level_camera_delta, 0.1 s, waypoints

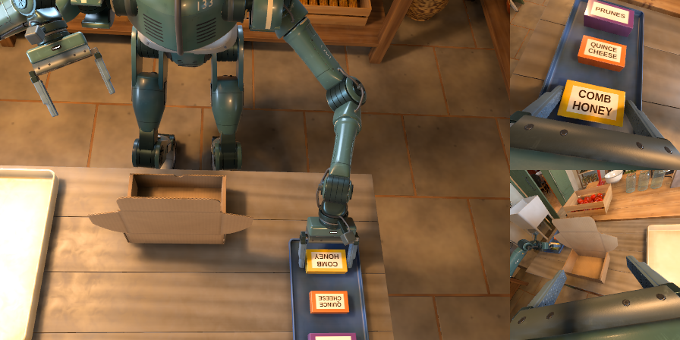R -276 840 548, 41 57 -71, -89 10 -44, 110. L 282 1152 308, 2 80 -59, -100 1 -1, 110. Base. Camera 1176, 8 90 43, 100 -9 0

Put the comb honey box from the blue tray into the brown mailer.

R500500500 L500500500500500500497 B500501500
